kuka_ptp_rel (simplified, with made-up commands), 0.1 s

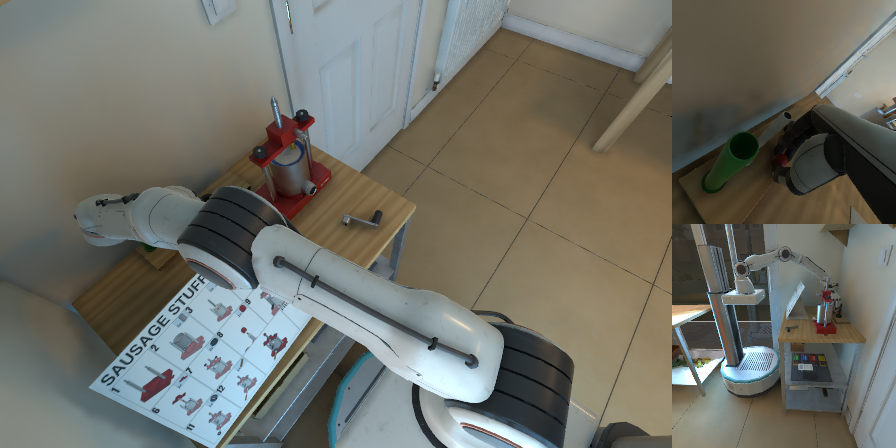R joints -14 68 55 -63 70 87, 817 54 800, 0 0 -100, 37 -93 0, 18, tips 21 46 176, 34 85 178, 9 85 178, -14 57 90, -30 56 81. Torso joints 571. Base. Camera 162 152 1614, 36 -37 -86, -77 -63 -5

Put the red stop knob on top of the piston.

GRIP(2.9)
SET_ring({ring_x 0.0, ring_y 0.5, ring_z -1.4})
